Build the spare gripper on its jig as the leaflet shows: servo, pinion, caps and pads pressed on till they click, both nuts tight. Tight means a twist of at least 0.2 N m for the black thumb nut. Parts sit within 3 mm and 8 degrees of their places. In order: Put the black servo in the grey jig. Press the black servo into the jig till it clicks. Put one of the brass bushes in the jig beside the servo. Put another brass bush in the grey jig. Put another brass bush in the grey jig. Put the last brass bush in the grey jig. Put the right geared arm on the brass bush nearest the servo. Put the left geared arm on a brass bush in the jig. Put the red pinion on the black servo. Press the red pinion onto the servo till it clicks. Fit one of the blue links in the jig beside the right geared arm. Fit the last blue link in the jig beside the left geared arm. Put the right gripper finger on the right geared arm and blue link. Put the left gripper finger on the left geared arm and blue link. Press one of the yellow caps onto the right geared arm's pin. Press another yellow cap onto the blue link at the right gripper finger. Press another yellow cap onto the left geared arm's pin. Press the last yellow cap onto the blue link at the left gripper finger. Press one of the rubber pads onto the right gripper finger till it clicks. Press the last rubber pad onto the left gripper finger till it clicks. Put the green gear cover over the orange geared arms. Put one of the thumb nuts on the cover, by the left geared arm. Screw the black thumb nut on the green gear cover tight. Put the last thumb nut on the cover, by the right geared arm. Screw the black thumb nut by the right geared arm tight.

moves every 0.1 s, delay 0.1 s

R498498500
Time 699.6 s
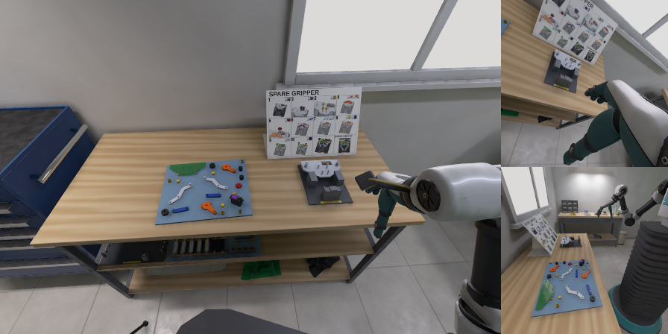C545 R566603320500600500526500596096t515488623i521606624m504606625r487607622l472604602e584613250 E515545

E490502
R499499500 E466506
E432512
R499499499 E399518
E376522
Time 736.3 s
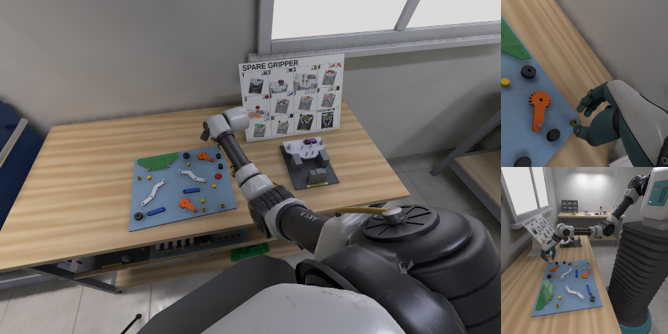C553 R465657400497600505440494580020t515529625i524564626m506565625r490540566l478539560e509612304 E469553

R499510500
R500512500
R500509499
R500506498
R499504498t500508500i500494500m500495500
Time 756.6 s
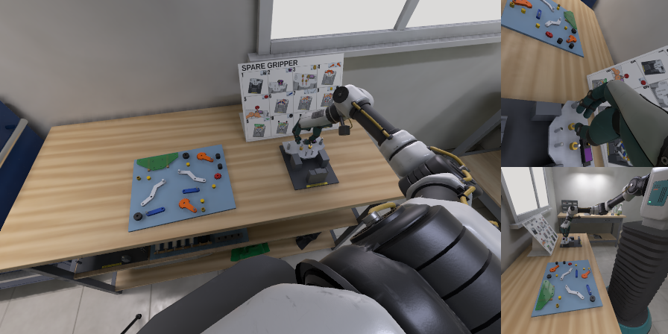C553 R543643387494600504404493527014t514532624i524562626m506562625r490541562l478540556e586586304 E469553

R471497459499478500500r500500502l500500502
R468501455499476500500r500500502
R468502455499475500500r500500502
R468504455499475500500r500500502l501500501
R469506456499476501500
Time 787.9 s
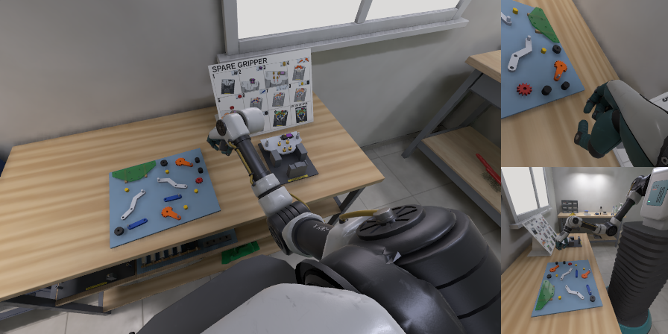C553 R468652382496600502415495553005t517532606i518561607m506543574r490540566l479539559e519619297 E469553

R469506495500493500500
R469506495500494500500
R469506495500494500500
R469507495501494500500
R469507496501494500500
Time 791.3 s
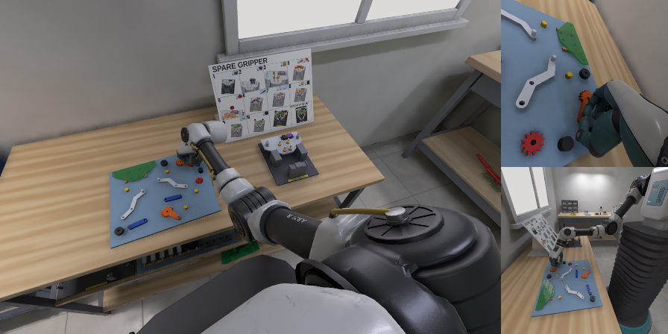C553 R440666379496600501406495534000t517536606i519554608m507543573r490540565l478539559e498609301 E469553

R500490498m500500497r500500497l501501498
R499481499t500504499m500500497l501501498
R499476499t500505498m500500497r500500497l500500498
R499481499m500500497r500500497l500500498
Ri501495498m500500497l500500498
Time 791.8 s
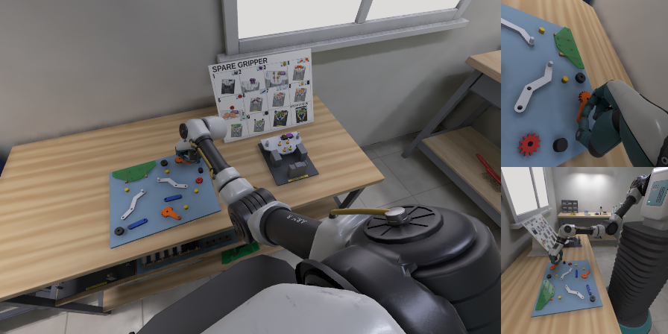C553 R440660379495600501406495534000t518537606i519553608m507543568r491540561l479540555e498610300 E469553

Rm500500497r500501497l500501498
R500498499
Rt501506498i500495497m500501498l500501499
R507496500m500501498r499501499l500501499
R520493502501500500500
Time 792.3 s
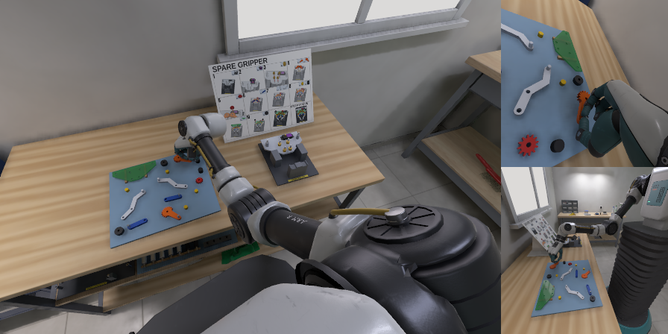C553 R440658379496600501406495534000t517537606i520553608m507544564r491541557l479541552e498610300 E469553

R535489505
R547486507501501501500r500502499
R553484508501501501500
R556484508501501501500
R555484508501501501500
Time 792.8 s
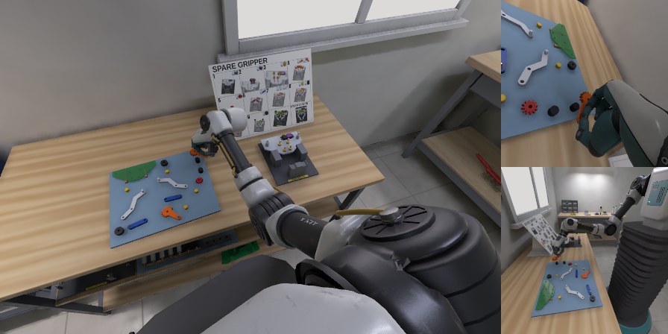C553 R458654382495600503407494535000t517537606i519553608m507545563r490543556l478542551e512615301 E469553

R555485508501502501500
R555486508
R557486508501501500500
R556487508501501501500
R556488508501501501500
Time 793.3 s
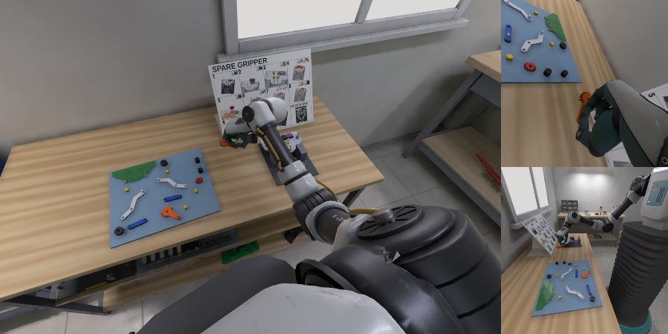C553 R489646387494600506407492537000t517537606i519553608m507545563r490543556l478542551e544614304 E469553

R556490509501501501500
R557492509501501501500
R557495508501502501500
R556499508501502501500
R556503508
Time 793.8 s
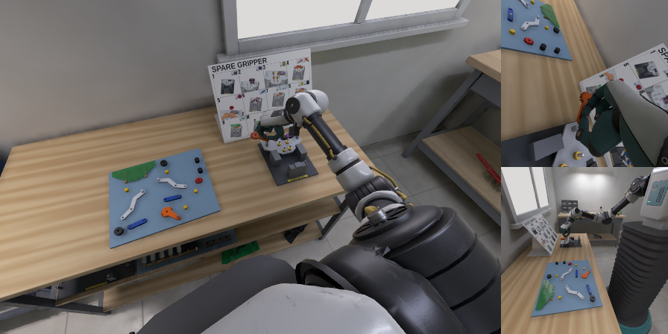C553 R517643391492599508409490539000t517537606i519553608m507545563r490543556l478542551e571601305 E469553

R556506509501501501500
R550509508502501501500
R541512506
R526510503501501500500
R511504501t501504498i501496497
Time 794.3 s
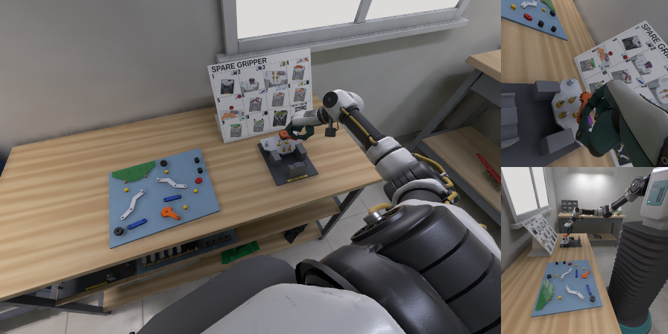C553 R542648396490599510409487540000t518537606i519553608m507545563r490543556l478542551e581592305 E469553

R502499499t501502499i501498498m500500502r500499501l500500501
Rm500500503r500499503l500499502
Rm500500503r500499503
Ri500497499m500500502l501499502
hold
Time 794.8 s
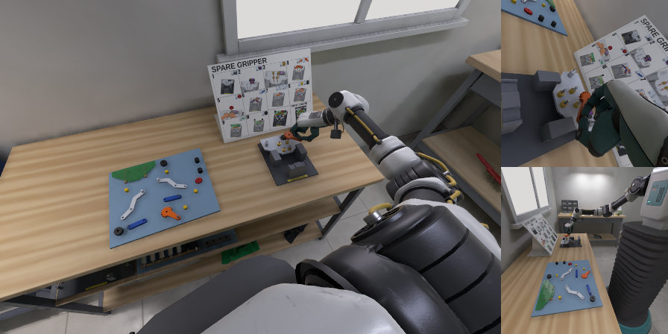C553 R544649396491599510410487541000t518537606i519553608m507544565r490542558l478541553e581592305 E469553

hold
R498498499t500503499
hold
hold
Ri501496498
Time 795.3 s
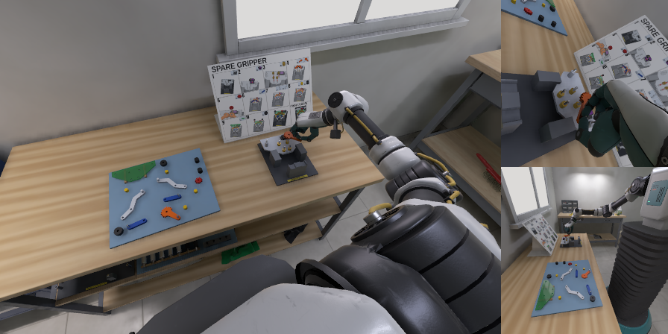C553 R544649396491599510410488541000t518537606i519553608m507544566r490542559l479540554e581592305 E469553

Rl500500499
R500499498500499500500t501504498m500500499r500500499
R500500498499494499500
R501501499498490499500l500501499
R500502499498492500500
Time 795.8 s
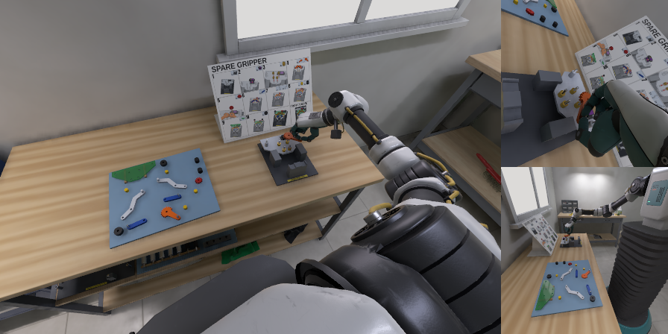C553 R544649396491599509408488538000t518537606i519553608m507544566r490542558l478540553e580592306 E469553

R499503499m500500499
R499503498i500496497r500501499
R499502499
R499502498i501495497m500500499
R499501499t501505498l500500499
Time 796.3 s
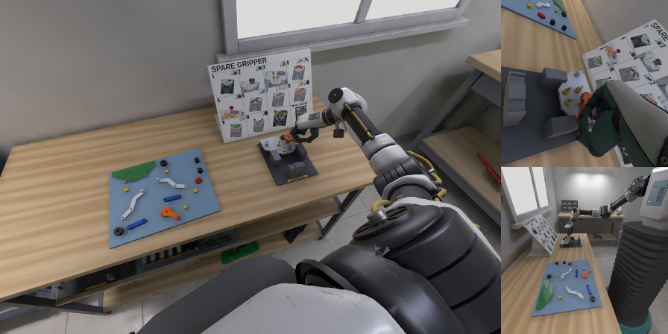C553 R544651396490599507406489532000t518537606i519553608m507544565r490543557l478541552e575594309 E469553

R499501499r499500499
R498501499
R499502499t500505498m500501499
R499502499
R499501499
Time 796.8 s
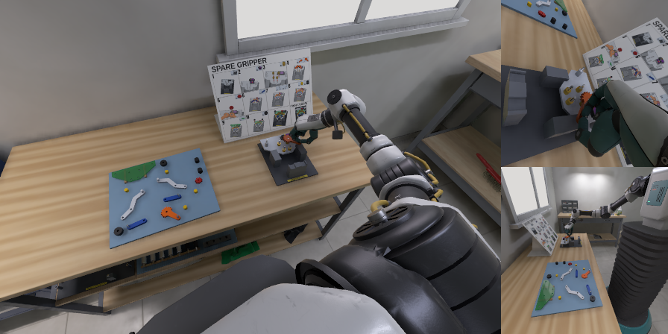C553 R544653396490599507406489532000t518537606i519553608m507545563r489543557l478541551e574595309 E469553

hold
hold
hold
R499499499t500503499i500497499
R499500499t500501500i500499500
Rt500498500i500502500
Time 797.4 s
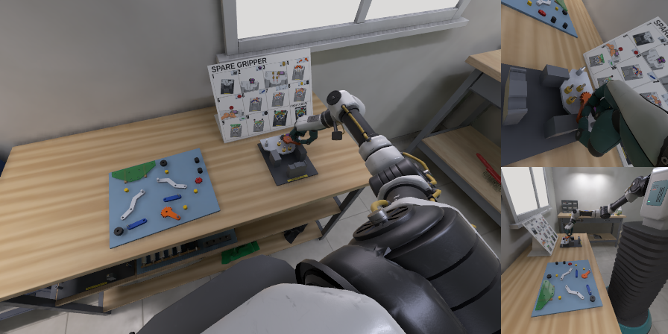C553 R544654396490599507406489532000t518537606i519553608m507545563r489543557l478541551e574595309 E469553

R499496498t500495501i500504499
R499486498t500496500i500504500
R499478497500501499500i499504500m500500501
R495478488500508499500t500501499i499504500m500499505r500498504l501499504
R489485477499515499500m500500506r500499504l500499503
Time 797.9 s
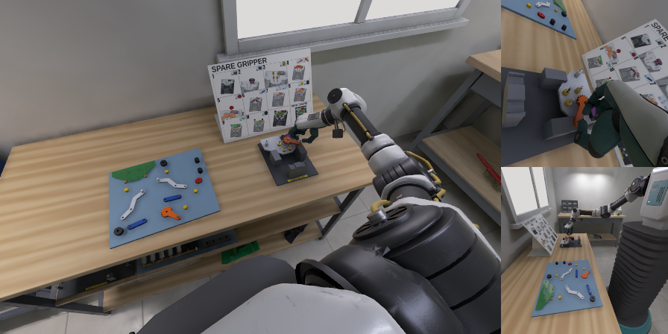C553 R543649395491599507406489533004t518532607i519558608m507545564r489543557l478541552e580592306 E469553

R485492469499519499500m499500506r501497505l501497504
R483496468499520499500m499500505r501498504l501498503
R482498468499520500500m500499504l501499503
R481499468498521500500m500499504r500500502
R480501468498521500500m500500502r500500502l500500502
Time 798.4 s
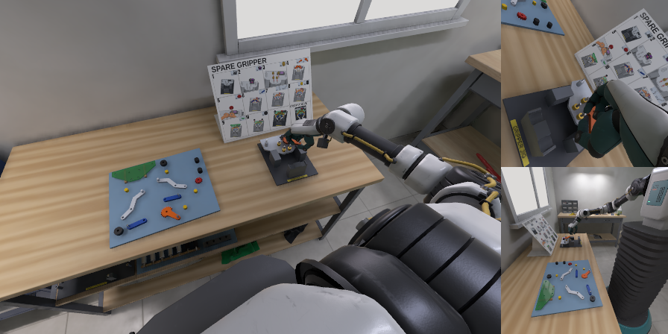C553 R536646381495600508422492562004t518534606i518561608m506544572r491539563l479538557e596583294 E469553

R480502468498521500500m500500501
R481503468499521500500r500501501l500500501
R482506467499522500500r500501501l500501501
R481509466499524500500
R481511467498523500500t500499500i500501499
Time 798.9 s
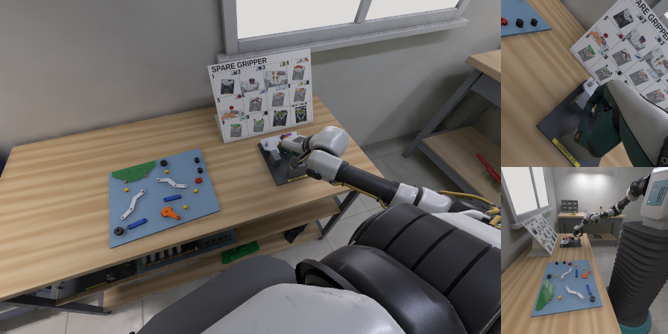C553 R527649364498600506450494587004t518534606i518561608m506544574r491540566l479539559e590601277 E469553

R482512470498521500500
R486510478498515499500i500501500
R492505489499508499500
hold
hold
